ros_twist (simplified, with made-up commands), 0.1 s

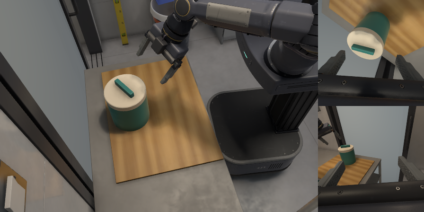R 292 -272 1122, 85 52 -11, 53 -85 0, 110. L 530 216 1044, 49 2 -87, -54 80 -28, 104. Base. Camera 531 801 1685, -1 -56 -83, -99 10 -6

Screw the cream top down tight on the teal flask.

right_twist: {linear: {x: 0.000, y: 0.000, z: 0.000}, angular: {x: 0.00, y: 0.00, z: 0.00}}
right_gripper: {position: 0.110}
left_twist: {linear: {x: 0.000, y: 0.000, z: 0.000}, angular: {x: 0.00, y: 0.00, z: 0.00}}
left_gripper: {position: 0.104}
cmd_vel: {linear: {x: 0.000, y: 0.000}, angular: {z: 0.00}}
